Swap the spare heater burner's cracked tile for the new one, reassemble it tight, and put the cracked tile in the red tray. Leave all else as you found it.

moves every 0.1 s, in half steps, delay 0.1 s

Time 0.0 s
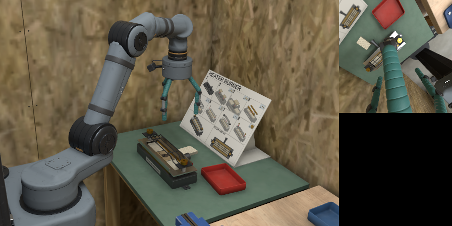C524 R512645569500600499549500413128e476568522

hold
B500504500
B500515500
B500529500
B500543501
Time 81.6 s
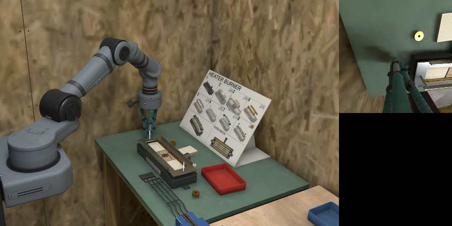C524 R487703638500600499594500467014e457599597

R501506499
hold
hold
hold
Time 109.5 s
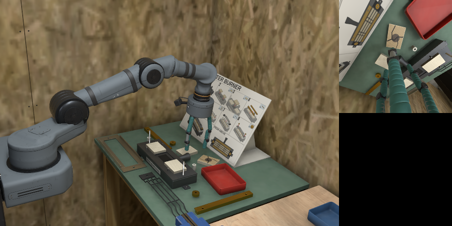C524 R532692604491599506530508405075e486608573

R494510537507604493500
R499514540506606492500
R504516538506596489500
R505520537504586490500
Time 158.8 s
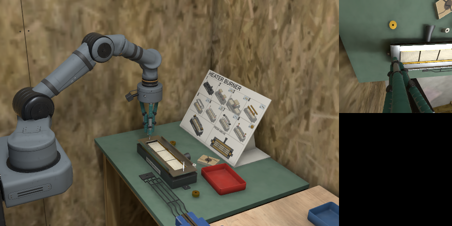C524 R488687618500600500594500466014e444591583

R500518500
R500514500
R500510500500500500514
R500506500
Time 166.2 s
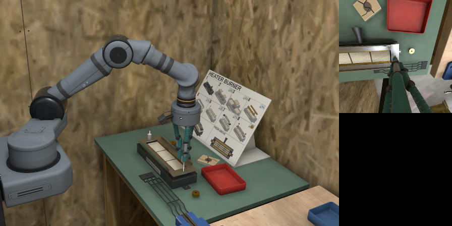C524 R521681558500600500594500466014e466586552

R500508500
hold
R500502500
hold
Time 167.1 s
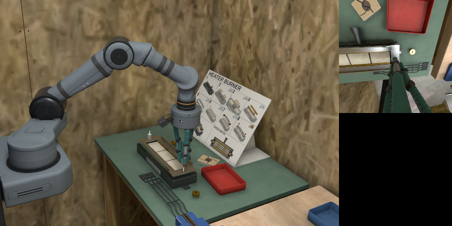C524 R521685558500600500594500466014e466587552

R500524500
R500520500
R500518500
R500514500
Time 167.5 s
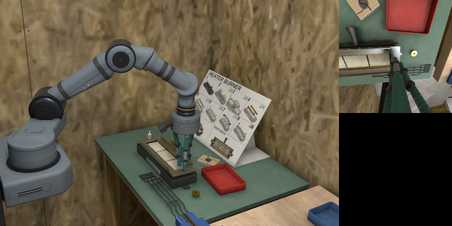C524 R521689558500600500594500466014e468589552

R500510500500500500514
R500506500
hold
hold
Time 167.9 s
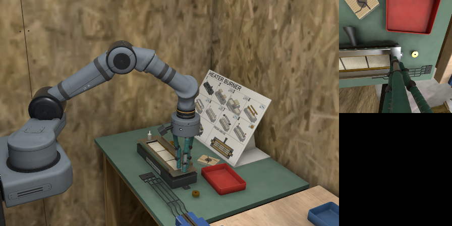C524 R521691558500600500594500466022e468590553

hold
hold
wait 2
R497476500
R496452499500500500540
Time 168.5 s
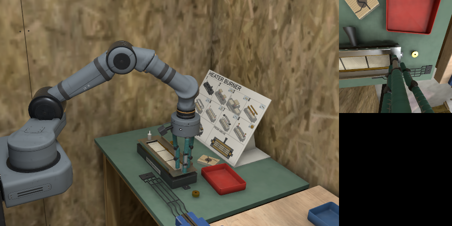C524 R521691558500600500594500466028e468590553

R487436487500502500540
R476440473501506501540
R461460454501512501540
R448488444500516503540e455478474
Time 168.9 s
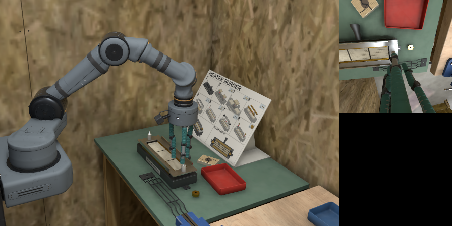C524 R518678554500600500593500463045e463583551

R441522437499516501538e459494470
R443548438499516501500
R454566450499514501500
R469572466499510501500
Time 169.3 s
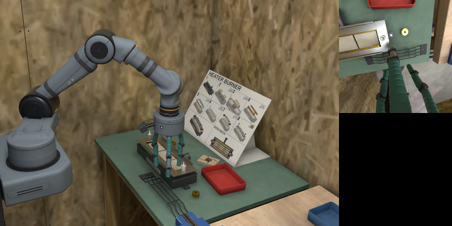C524 R506684541500600500588500452080e455580544

R486560483499504501500
R494544494
R499522499
R500506500
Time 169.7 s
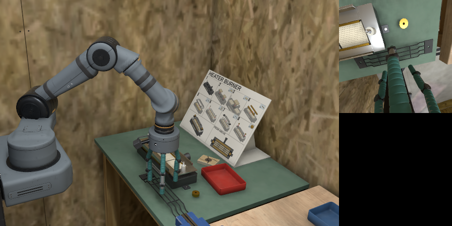C524 R503696538499600500586501450087e457585541

hold
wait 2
R500514500
R500528500
R500538500500500503500
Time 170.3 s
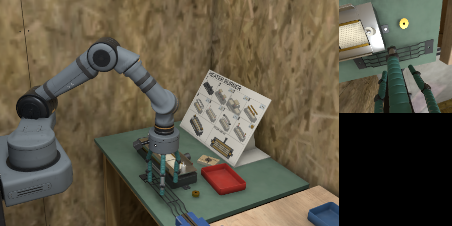C524 R503697538499600500586500450087e457586541

R500538500500500503460
R500528500500500500460
R500516500500500497460
R499506499500500500460
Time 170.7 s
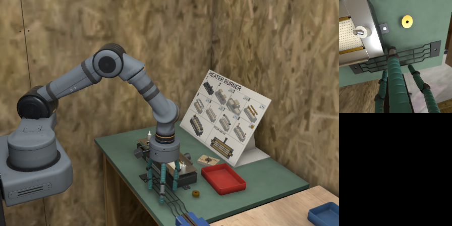C524 R503705538498600500587502450082e461590541

R500502500500500500460
R500502500500500500490
R500502500500500500490
R500502500500500500490
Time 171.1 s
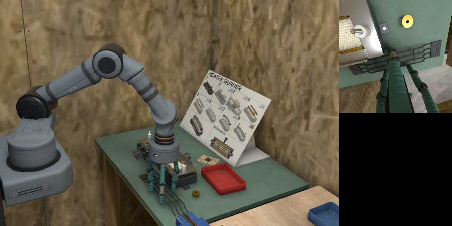C524 R503705538499600500586501450073e461590541

hold
hold
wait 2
R500482500
R500460500
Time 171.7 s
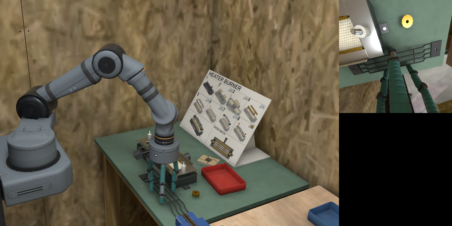C524 R503705538499600500586501450073e461590541

R501432504
R498414513
R500410534
R499420554e467470529
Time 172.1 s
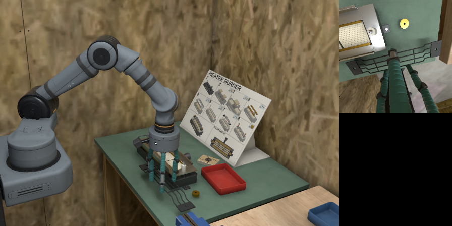C524 R503692539499600500586501450072e456583542

R500434575
R499450588
R502462596
R502474599501502499500
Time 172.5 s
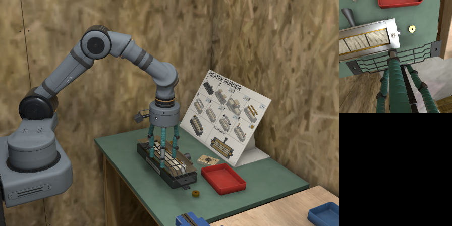C524 R502678554499600499586501450072e450577550

R502484602
R499494602
R500504589
R501514572
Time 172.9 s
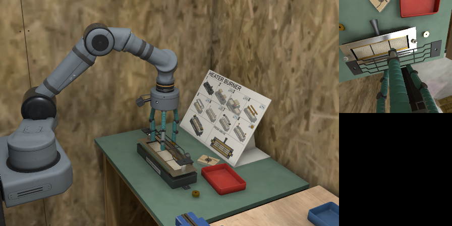C524 R502674575499600499586500449072e450579560

R501522547
R500524523e504522513
R501516507
hold
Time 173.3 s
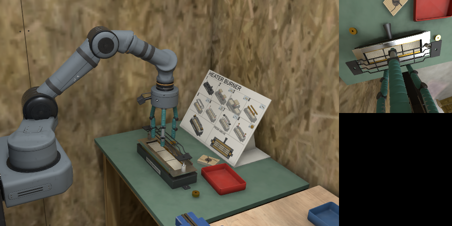C524 R502678586499600499586501449072e451583566

hold
hold
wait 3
R501500499
R500504497
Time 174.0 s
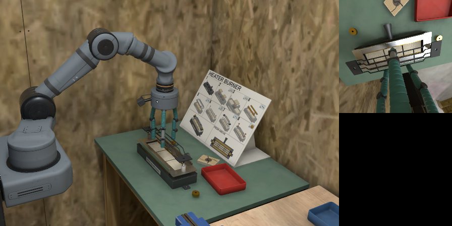C524 R502679587499600500586500449072e451584566

R500506497
R500506500
R500506500
R500508500
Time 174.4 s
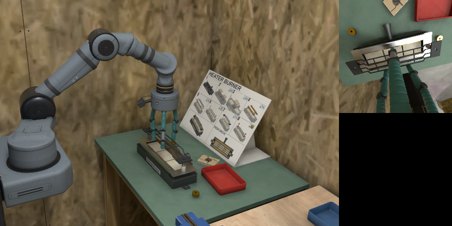C524 R502681586499600500586501449072e452584566

R500510500
R500508500
hold
hold
